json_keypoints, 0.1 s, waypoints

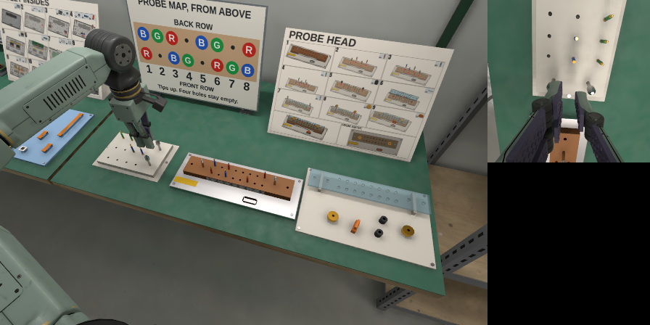R 691 279 96, 0 -1 -100, 100 9 0, 15. Base. Camera 280 -122 621, 60 20 -77, 30 -95 -1
{"arm": {"points": [690.9, 280.3, 216.2, 673.1, 277.8, 96.2, 708.0, 280.9, 96.1]}, "base": [0.0, 0.0, 0.000]}

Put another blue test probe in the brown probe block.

{"arm": {"points": [693.0, 343.2, 209.6, 675.6, 341.2, 89.6, 710.5, 344.4, 89.6]}, "base": [-0.3, 0.3, -0.001]}
